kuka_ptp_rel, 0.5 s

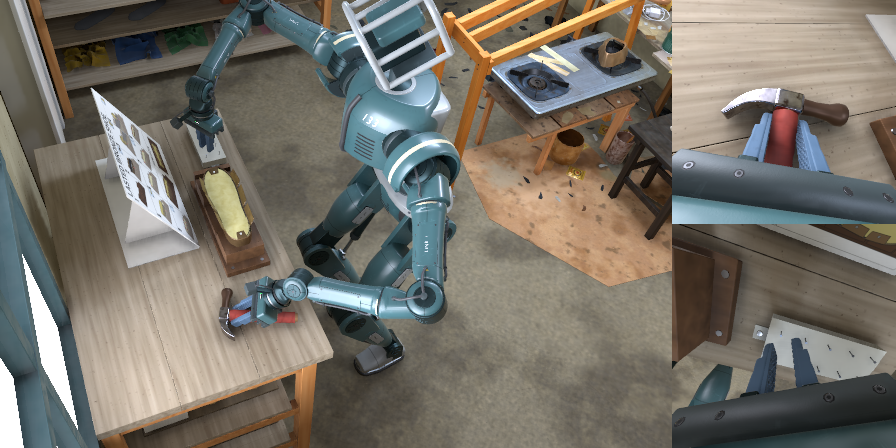R joints 109 57 -125 103 -83 70 12, 446 -307 67, -1 0 -100, 50 -86 -1, 20. L joints 48 63 -69 107 -136 37 33, 537 249 17, 65 -29 -70, -40 -92 1, 30. Torso joints 354. Base. Camera 763 1140 1476, -30 -57 -77, -91 40 7

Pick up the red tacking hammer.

R: PTP_REL {A1 0.02, A2 0.04, A3 0.00, A4 0.06, A5 -0.02, A6 0.00, A7 0.02}
L: PTP_REL {A1 3.53, A2 1.91, A3 2.40, A4 3.61, A5 6.51, A6 5.74, A7 0.89}
L: GRIP(0.3)
